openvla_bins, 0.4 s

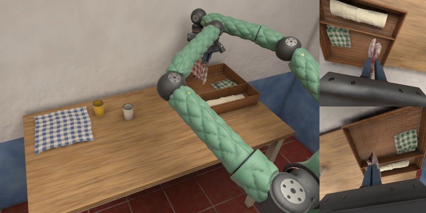R 220 -322 1574, 2 85 52, 93 -21 31, 2. L 262 -259 1500, -10 66 74, -92 21 -32, 11. Base. Camera 1019, 4 -78 -63

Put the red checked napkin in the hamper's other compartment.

110 159 156 128 126 127 6 112 159 156 128 127 127 13 128 128 128
